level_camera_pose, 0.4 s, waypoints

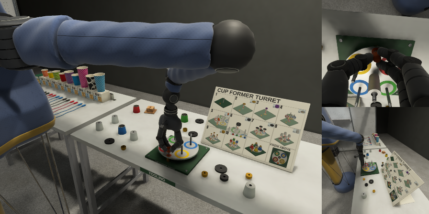R 31 621 926, -3 100 0, -83 -2 56, 6, tips 0 -15 176, 15 13 178, -15 13 178. Base. Camera 710, -1 40 91, 100 2 0
R508655482497600500417498556006t500500500i500500500m500500500 B500500500

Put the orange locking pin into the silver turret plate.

R507656482497600500418497557000t500509496i500493498m500493497
